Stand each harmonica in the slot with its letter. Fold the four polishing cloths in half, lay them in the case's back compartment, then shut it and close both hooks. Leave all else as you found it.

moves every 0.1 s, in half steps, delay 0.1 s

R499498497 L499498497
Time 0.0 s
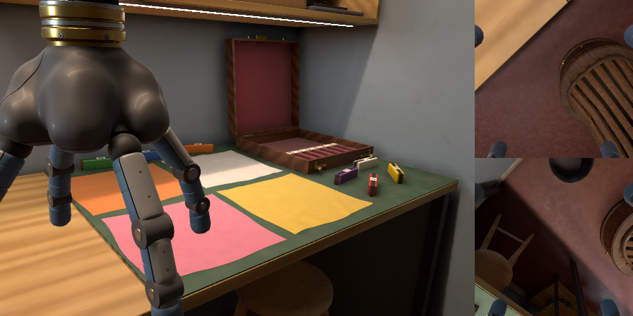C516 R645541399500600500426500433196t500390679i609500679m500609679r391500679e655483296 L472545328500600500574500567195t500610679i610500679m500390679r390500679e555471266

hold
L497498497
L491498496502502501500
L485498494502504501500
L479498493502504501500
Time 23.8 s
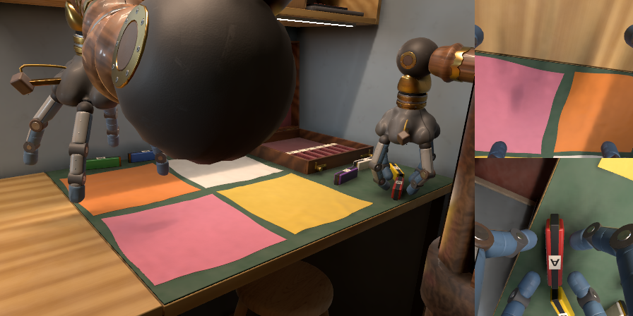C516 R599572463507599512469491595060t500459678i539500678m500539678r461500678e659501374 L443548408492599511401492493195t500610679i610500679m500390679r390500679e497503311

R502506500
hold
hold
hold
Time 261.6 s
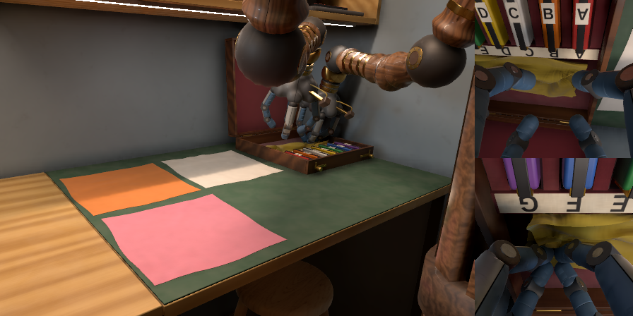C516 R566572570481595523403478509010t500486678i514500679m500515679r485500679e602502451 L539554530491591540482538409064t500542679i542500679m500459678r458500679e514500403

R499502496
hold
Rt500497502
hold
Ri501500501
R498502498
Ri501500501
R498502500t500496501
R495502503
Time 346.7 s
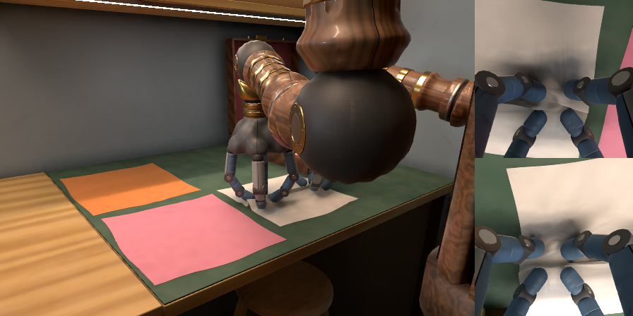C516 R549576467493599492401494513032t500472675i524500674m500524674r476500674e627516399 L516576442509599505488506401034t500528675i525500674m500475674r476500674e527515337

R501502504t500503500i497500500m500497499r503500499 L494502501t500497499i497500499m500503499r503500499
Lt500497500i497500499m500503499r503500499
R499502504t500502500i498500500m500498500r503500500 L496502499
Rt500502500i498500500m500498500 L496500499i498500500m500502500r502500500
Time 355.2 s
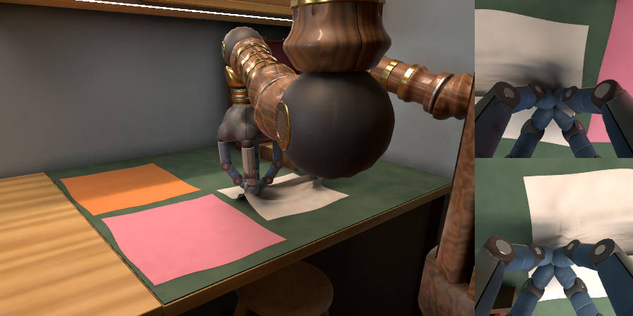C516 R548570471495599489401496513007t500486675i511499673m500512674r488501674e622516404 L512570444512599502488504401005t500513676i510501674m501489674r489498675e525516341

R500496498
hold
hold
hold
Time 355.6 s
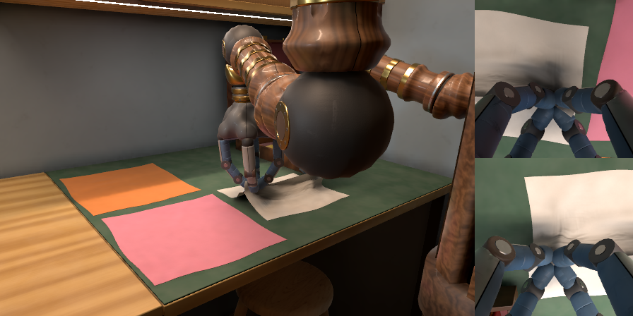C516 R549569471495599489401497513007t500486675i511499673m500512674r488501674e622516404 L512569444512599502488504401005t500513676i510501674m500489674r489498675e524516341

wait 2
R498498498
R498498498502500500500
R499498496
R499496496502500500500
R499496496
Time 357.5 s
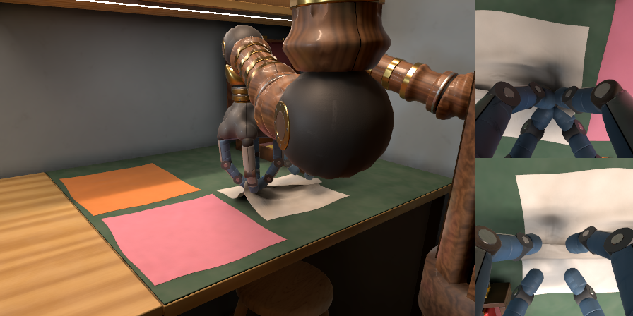C516 R546569470495600494401496513046t500467679i532500678m500532679r467500678e623516402 L512569444512599502488504401005t500513676i510501674m501489674r489498675e524516341

R501512496
R501510496m500501500
R500510498502500500500t500499500m500501500r499500500
R500512498
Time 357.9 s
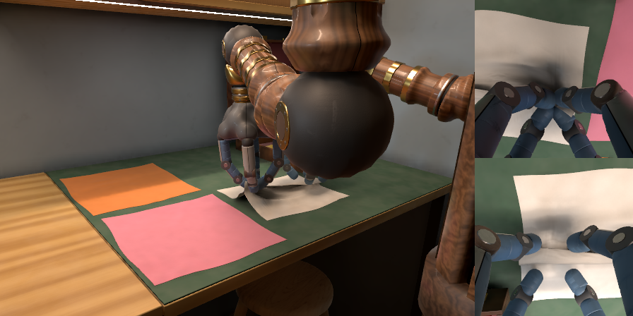C516 R546571469495600494401496513047t500467679i534500678m500533679r467500678e624516402 L512569444512599502488504401005t500513676i510501674m501489674r489498675e524516341

R500512498m500501500
R500510498502500498500
R500506498
R500502498
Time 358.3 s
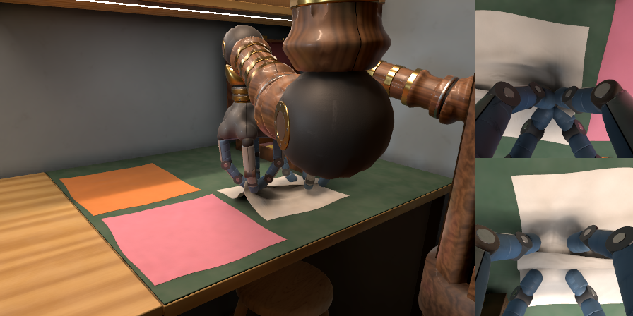C516 R546574469495600495401496512049t500466679i534500678m500534679r466500678e624516402 L512569444512599502488504401005t500513676i510501674m501489674r489498675e524516341

R500500498
R500500498
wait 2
R500502498
R500504498t500502500i498500500m500498500r502500500
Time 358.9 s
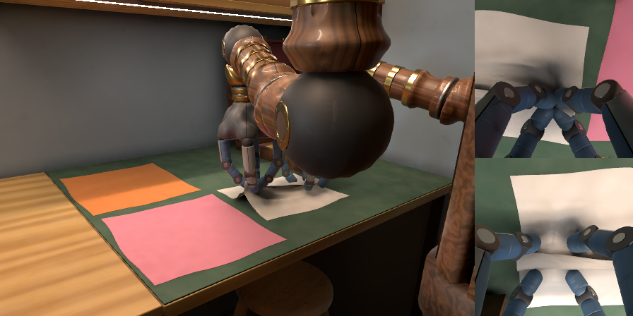C516 R546575469495600495401496512049t500466679i534500678m500534679r466500678e624516401 L512569444512599502488504401005t500513676i510501674m501489674r489498675e524516341

R502504500t500502499i497500499m500496499r503500499
R504504501498500500500t500501500i499500500m500498500r501500500
R506504501
R506504501t500503499i495500498m500495498r505499498
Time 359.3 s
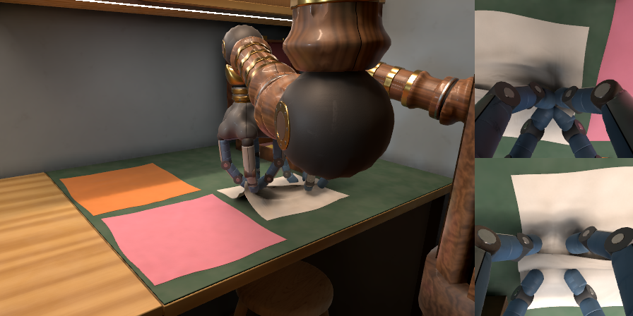C516 R546575470496600495401496513045t500468678i532500678m500532678r468501678e624516402 L512569443512599502488504401005t500513676i510501674m501489674r489498675e524516341

R506506501t500506498i490500496m500490496r509499497
R506506501498500498500t500507497i488500495m500488495r511499496
R506504503t500506498
R506504503t500504499m500495498r505500498
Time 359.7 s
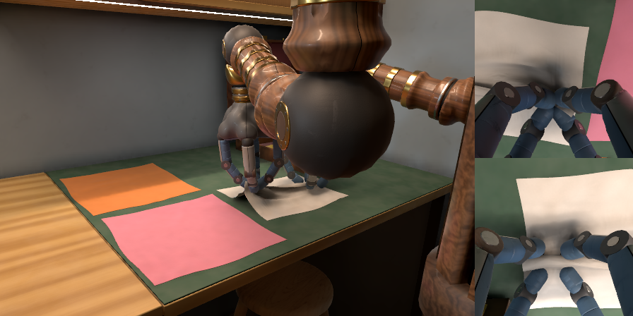C516 R547576470497600494401498513029t500474676i522500674m500522674r477500675e624516402 L512569443512599502488504401005t500513676i510501674m501489674r489498675e524516341

R504502503t500503499r503500499
R504502503500500500500t500502500i498500500m500498500
R504502503498500500500i498500500m500498500r502500500
R504500503i498500500
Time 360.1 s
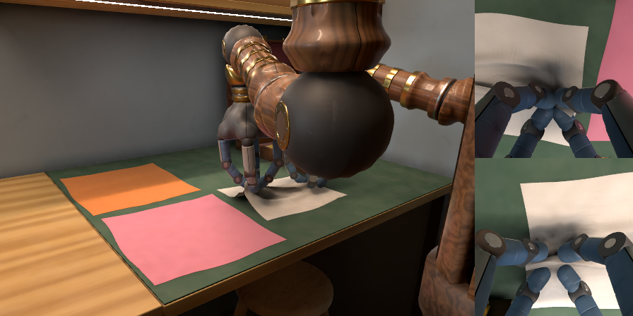C516 R548576471497600493401498513021t500478674i519500673m500519674r481500673e624516402 L512569443512599502488504401005t500513676i510501674m501489674r489498675e524516341

R504500503t500501501i498500500m500498500r502500500
R504500503500500500500i498500500
R504500501t500501500m500498499r502499499
Rt500502500i497500499m500497499r503499499
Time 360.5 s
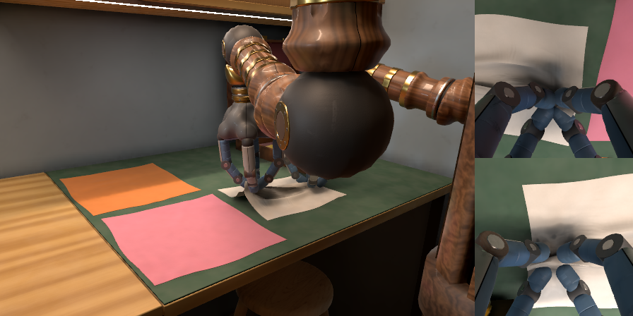C516 R549576471497600492401498513018t500480675i518500674m500517674r482501673e623516403 L512569444512599502488504401005t500513676i510501674m501489674r489498675e524516341

R502502500498500500500
Ri497500499
Rm500497499
R500502500500500498500i497500499r503499499
Rt500502500
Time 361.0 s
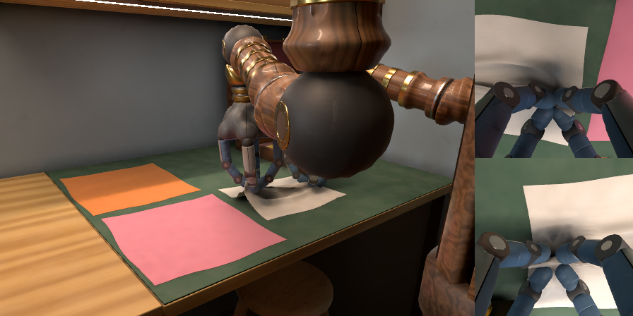C516 R549576471498600491401499513016t500481675i517500674m500516674r483501673e623516403 L512569444512599502488504401005t500513676i510500674m501489674r489498674e524516341

hold
Ri497500499m500497499
R502502500r503499499
Rt500502499
Rm500496499r504498499
hold
Rt500503499i497501499
hold
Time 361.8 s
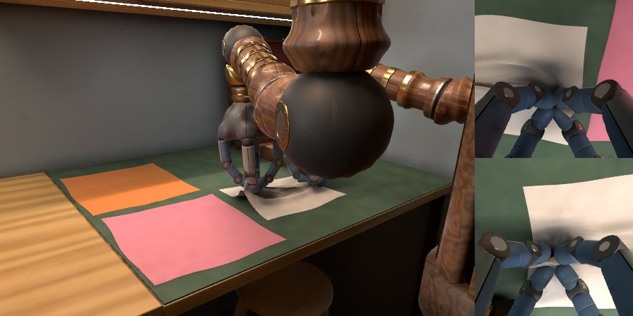C516 R549576472498600491401500513014t500481675i515499673m500515674r484501674e622516404 L512569444512599502488504401005t500513676i511500674m501489674r489498674e524516341

hold
R502502498
R502500498t500503499m500496498r504498498
hold
R502498498i498500500
hold
R500498498m499495498
Rt500502499i498501499
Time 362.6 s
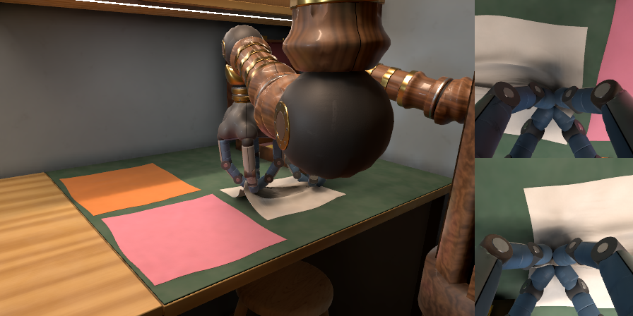C516 R549576471498600491401500513012t500483675i513499673m500515674r487501673e622516403 L512569444512599502488504401005t500513676i511500674m501489674r489498674e524516341

R500498500
Ri498501499
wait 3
R500498498
hold
R502498498
R502496498
R500494498
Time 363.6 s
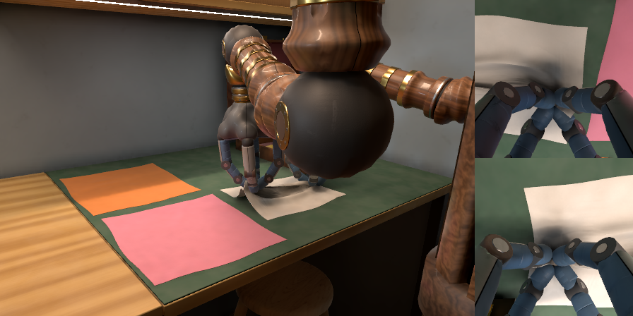C516 R549576472499600491401500513011t500484675i512499673m500514675r487500673e622516403 L512569444512599502488504401005t500513676i511501674m501489674r489498674e524516341

R500492498
R500490498r502500500
R500490500 Li496499498m499504498
R500490500
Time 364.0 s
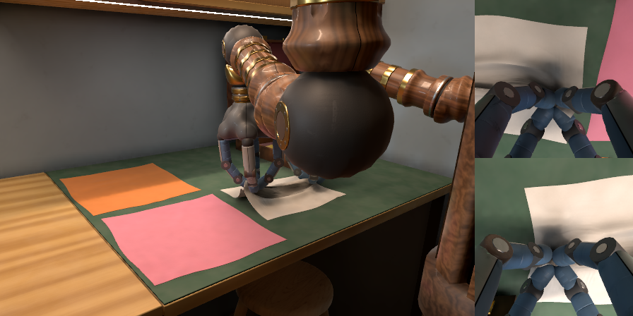C516 R549574471498600491401500513011t500484675i512499673m500514675r487500673e622516403 L512569444512599502488504401005t500513676i510501674m501489674r489498675e524516341

R502488498
R502488498t500503500
R500488498
R500488498t500503499i497501499m500495498r502499499
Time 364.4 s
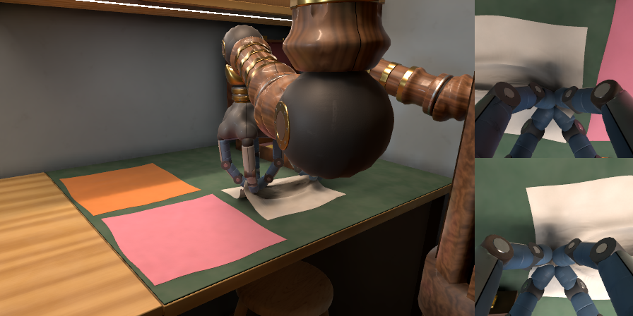C516 R549572472498600491401500513011t500484676i512499673m500514675r488501674e622516404 L512569444512599502488504401004t500513676i510501674m501489674r489498675e524516341

R500490498m500494497r503499498
R500492498t500503498
R500494498i497501499
Rr503499499
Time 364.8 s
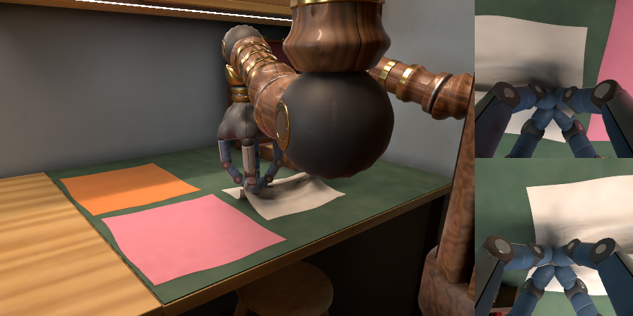C516 R549570471498600491401500513010t500485676i512499673m499514675r488501673e622516404 L512569444512599502488504401004t500513676i510501674m501489674r489498675e524516341

Rm501494497
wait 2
L500498498
R502498498 L500496498
L502494498
R503498496 L502490498
R503496494 L503488496
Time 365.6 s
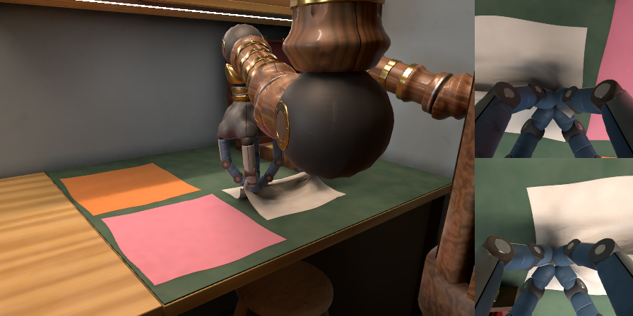C516 R549570471499600491401500513010t500484676i512499674m499514675r488501674e622516404 L512568444512599502488504401004t500513676i510501674m501489674r489498675e524516341

R503496494 L501486496
R503496494 L501486496
R503496494 L502486498
R503496494 L502488498
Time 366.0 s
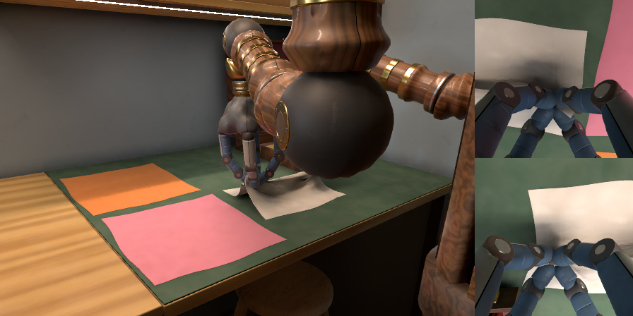C516 R550569471499600491401500513010t500484676i512499674m499514675r488501674e622516403 L512566443512599503488504401004t500513676i510501674m501489674r489498675e524516341

R503496496 L501490496
R501496496 L501492496
hold
R499498496 L500496498
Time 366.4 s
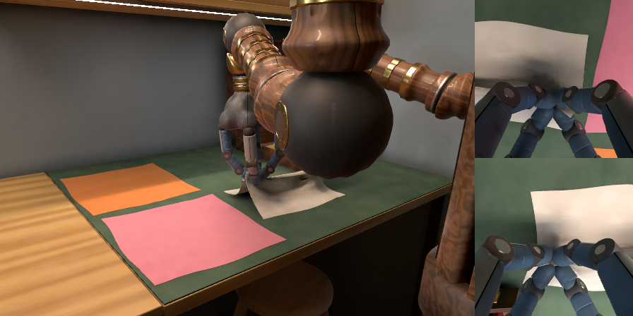C516 R550568470498600491401500513010t500484676i512499674m499514675r488501674e623516403 L513564443512599502488504401005t500513676i510501674m501489674r488498675e524516341

R499498496502500502500
R499496496
R499496494t500503499
Rt500501500i500501500m501497499r500499500
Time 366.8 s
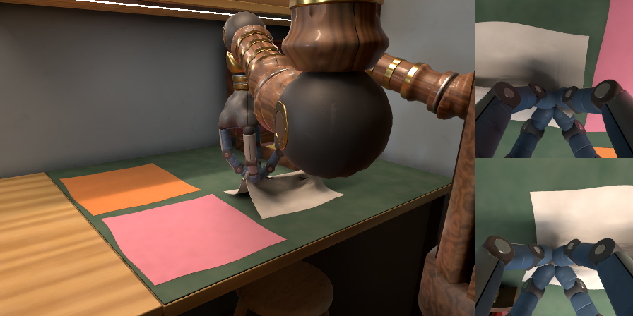C516 R549568469497600492401499513010t500484676i512499674m499514675r488501674e623516402 L512563443512599502488504401005t500513676i510501674m501489674r488498675e524516341

R499498496t500495502i507501503m501505502r493499503 L500498498
R497498495t500491503i513501505m501510503r488499505
R497496495502500500500t500493502
Rt500492501i511500502m500510502r489500502 L500498498
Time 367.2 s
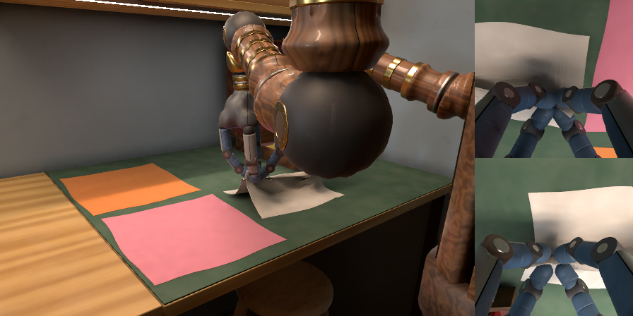C516 R549568469497600492401499513019t500480678i517500676m500518677r482500676e623516402 L512563443512599502488504401005t500513676i510501674m501489674r488498675e524516341

R499498496t500497500i504500501m500504501r496500501
R499498496t500493500i507500500m500507500r493500500 L500496498
R499496496502500502500t500497500i503500500m500503500r497500500
R499496496t500493500i507500500m500507500r493500500
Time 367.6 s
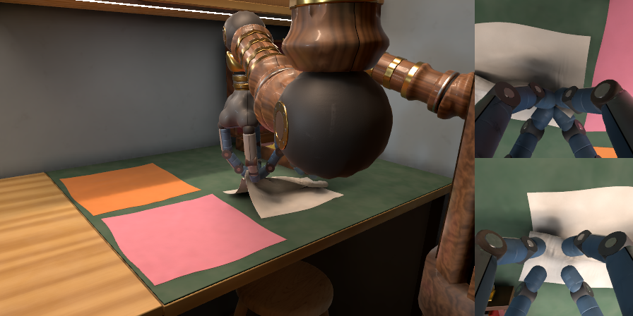C516 R548567468497600493401498513035t500472679i527500679m500527679r473500679e624516402 L512563443512599502488504401005t500513676i510501674m501489674r488498675e524516341

R499496496t500497500i503500500m500504500r496500500 L501498496
R497498495t500494500i507500500m500507500r493500500
R497498495t500498500i504500500m500504500r497500500
Rt500494500i507500500m500507500r493500500
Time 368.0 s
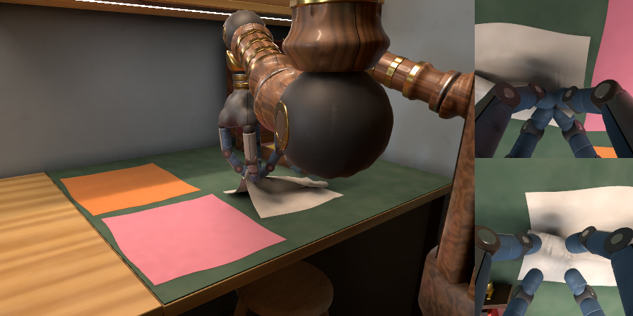C516 R548567468496600493401497513047t500466679i533500678m500533678r467500678e624516402 L512562442512599502488504401005t500513676i510501674m501489674r488498675e524516341

R498496498t500497500i503500500m500503500r497500500 L500498498
R499496496502500500500t500493500i507500500m500507500r493500500
hold
hold
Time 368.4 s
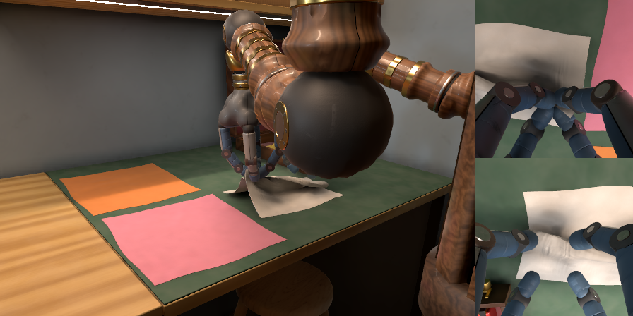C516 R547566467496600494401497513059t500461679i539500678m500539678r461500678e624516401 L512562442512599502488504401005t500513676i510501674m501489674r488498675e524516341

R500498498 L502498498
hold
L500498498
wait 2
R500498500500500502500
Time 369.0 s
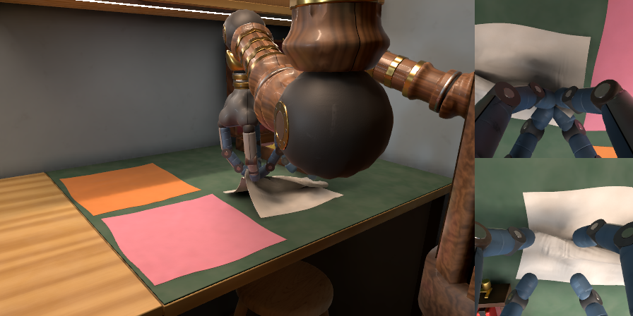C516 R547566467496600494401497513067t500457679i543500678m500543678r457500679e624516401 L512562442512599502488504401005t500513676i510501674m501489674r488498675e524516341

R498500502t500502500i498500500m500498500r501500500
R497500508502500502500i497500499m500497499r503500499
R494500511503500505500i499500500m500499500r501500500
R491500517505500507500
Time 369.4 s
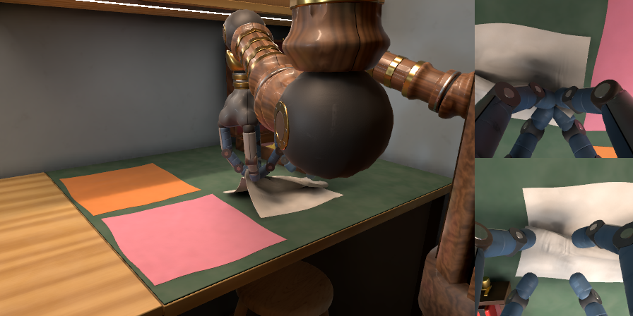C516 R546566469495600495401495513063t500459678i541500678m500541678r459500678e624516402 L512562442512599502488504401005t500513676i510501674m501489674r488498675e524516341

R491502521507500507500t500503499i496500499m500496499r504500499
R490502525507500509500t500501501i499500501m500499501r501500501
R488502526506500511500t500504501i497500501m500497501r504500501
R486502526507500509500i497500501m500497501r503500501
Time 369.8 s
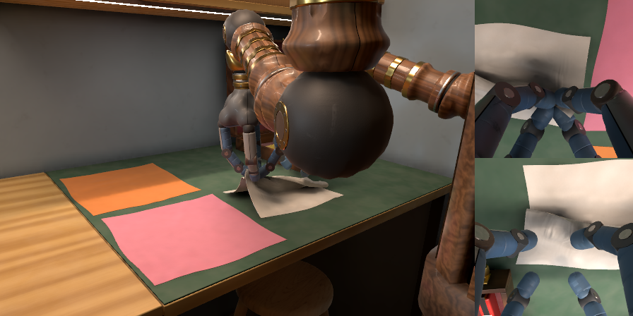C516 R544567474489599499401489512060t500460679i540500678m500540678r460500679e624516402 L512562442512599502488504401005t500513676i510501674m501489674r488498675e524516341

R488502523507500509500t500506500i495500500m500495500r505500500
R493506519505500509500t500506500i495500500m500494500r506500500
R496510514505500507500i495500500m500495500r506500500
R497512510505500505500t500502499i498500499m500498499r503500499
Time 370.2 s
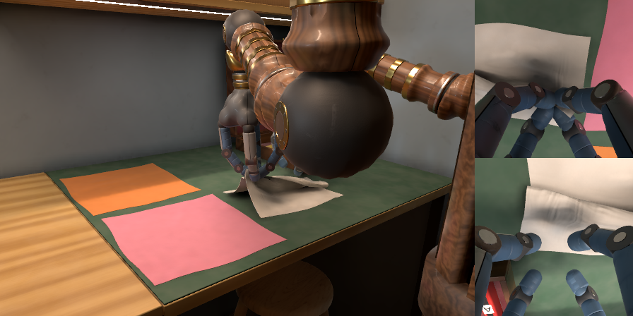C516 R541568479482598503402482512048t500467679i535500679m500534679r466500679e624516402 L512562442512599502488504401005t500513676i510501674m501489674r488498675e524516341

R497514506503500505500t500505498i493500497m500493497r507500497
R497514506503500505500t500501500i499500500m500499500r501500500
R499514504503500505500t500503499i496500499m500496499r505500499
R500512502t500505498i493500497m500493497r508500497
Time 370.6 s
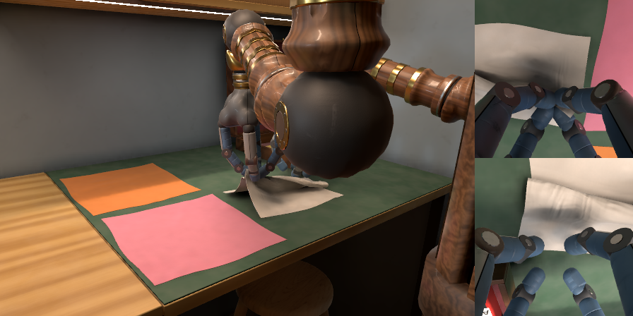C516 R540572481479598505403479511040t500470678i531500678m500530678r471500678e625516402 L512562442512599502488504401005t500513676i510501674m501489674r488498675e524516341

R500508500502500502500t500508496i488500495m500488495r512500495
R500504500t500498501i503500501m500503501r498500501
Ri506500504m500506504r492500504
Rt500494503r491500504
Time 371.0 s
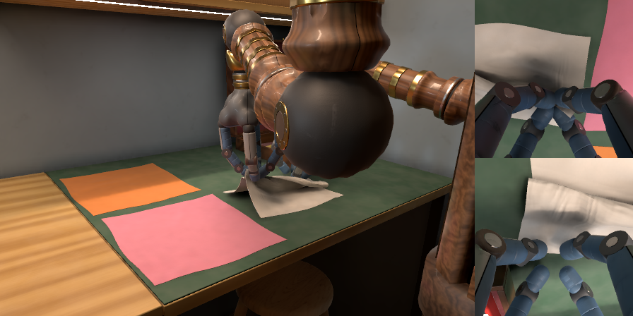C516 R540574482478597506403477511032t500474677i526500676m500525676r477500676e625516401 L512562442512599502488504401005t500513676i510501674m501489674r488498675e524516341

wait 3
R500500500
hold
R500500498
hold
R498502500
hold
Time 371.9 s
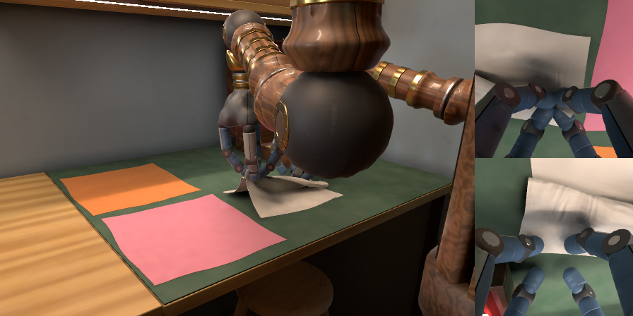C516 R540574482478597506403477511040t500470679i530500679m500530679r470500679e625516401 L512562442512599502488504401005t500513676i510501674m501489674r488498675e524516341

R495500503
R493500505
R491500507
R491500507
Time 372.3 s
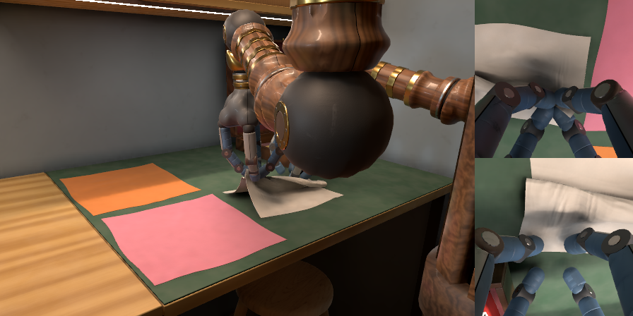C516 R539574483478597506403478511040t500470679i530500679m500530679r470500679e624516402 L512562442512599502488504401005t500513676i510501674m501489674r488498675e524516341

R491502507t500499501
R489500508
R486500510
R486500510
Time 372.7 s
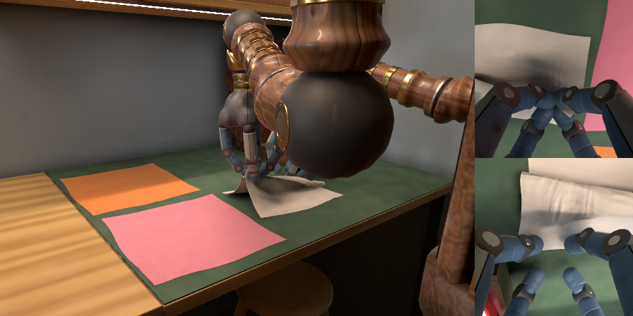C516 R537574485478597506403478511041t500469679i530500679m500530679r470500679e622516404 L512562442512599502488504401005t500513676i510501674m501489674r488498675e524516341

R488500510
R488500510
R489500508
R491498507
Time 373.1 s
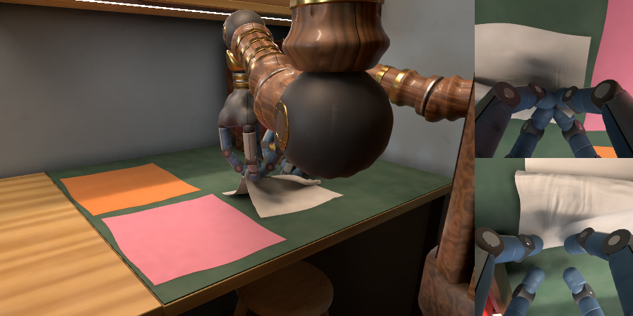C516 R534574487478597506403478511041t500469679i530500679m500530679r470500679e619516406 L512562442512599502488504401005t500513676i510501674m501489674r488498675e524516341

R493500505t500501500
R493500505
R495500503
R498500502t500500499
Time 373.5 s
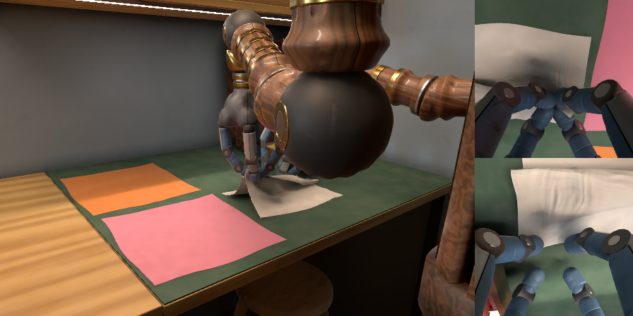C516 R532574489478597506403478511040t500470679i530500679m500530679r470500679e618516408 L512562442512599502488504401005t500513676i510501674m501489674r488498675e524516341

hold
hold
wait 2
R500498498502500500500
R500500500
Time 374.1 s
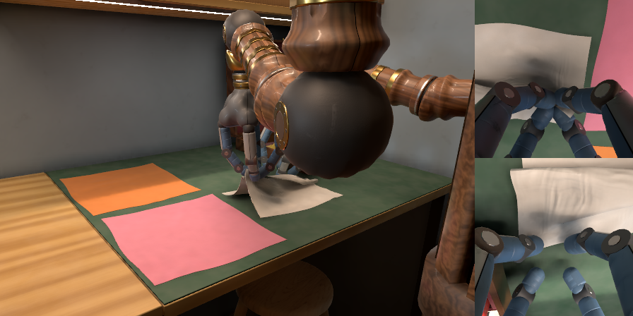C516 R532574489478597506403477511040t500470678i530500679m500530679r470500679e617516408 L512562442512599502488504401005t500513676i510501674m501489674r488498675e524516341

R500502500502500502500
R498502502t500500501
R498502502
R495502503t500499501
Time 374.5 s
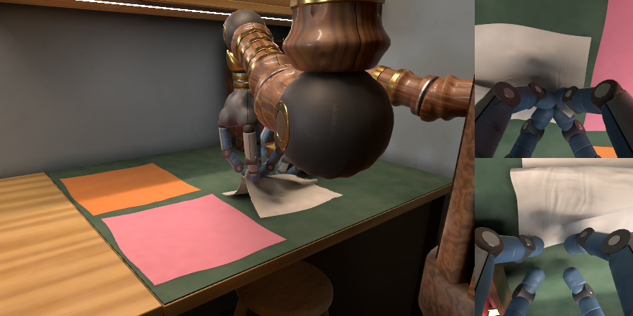C516 R532574489477597507403476511040t500471678i530500679m500530679r470500679e618516408 L512562442512599502488504401005t500513676i510501674m501489674r488498675e524516341

R493502507
R490502511
R490500511
R490500513t500498501
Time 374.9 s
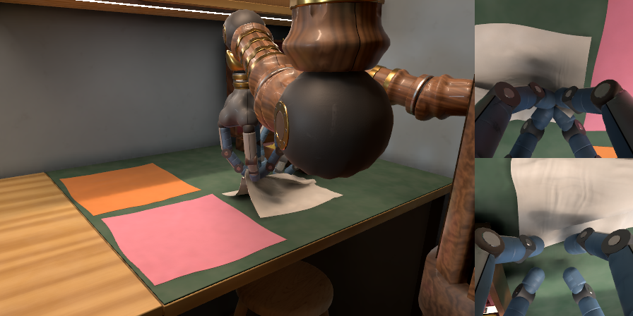C516 R530574491477597507403477511040t500471679i530500679m500530679r470500679e616515410 L512562442512599502488504401005t500513676i510501674m501489674r488498675e524516341

R490500515
R488500514
R488500514
R487500516
